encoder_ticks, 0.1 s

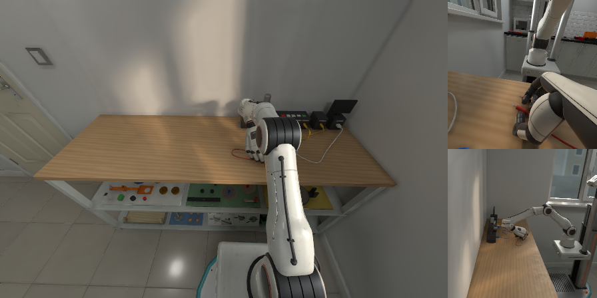R joints -5 47 69 -74 148 143, 560 -62 3, -14 -48 -87, -99 15 8, 11, tips 25 43 155, 25 90 157, 9 62 105, -14 57 93, -30 56 85. Torso joints 365. Base. Camera 23 159 614, 70 2 -71, 3 -100 0
1991,2578,2830,1202,3729,3675,11,25,43,155,25,90,157,9,62,105,-14,57,93,-30,56,85,365,0,0,2048

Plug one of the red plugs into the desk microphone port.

1996,2605,2787,1165,3765,3636,11,25,44,155,25,89,156,9,62,106,-14,57,93,-30,56,85,365,0,0,2048
